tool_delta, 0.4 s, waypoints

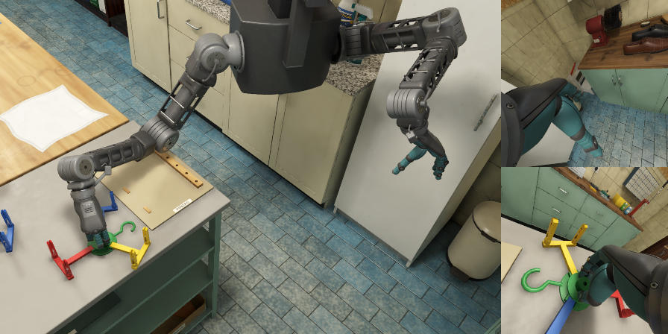R -347 1117 766, 0 100 0, 42 0 -91, 23, tips 11 26 123, 24 64 125, 6 65 124, -10 43 56. L 509 833 821, -7 99 -8, -100 -7 -2, 96, tips 15 12 123, 21 -106 124, 4 -106 125, -13 -107 122. Base. Camera 1149, 6 72 70, 100 -8 0

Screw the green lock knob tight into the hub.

R510495526502501534485t505509499i499495499m500497499r500500499 L497497500500500500500 B500500500
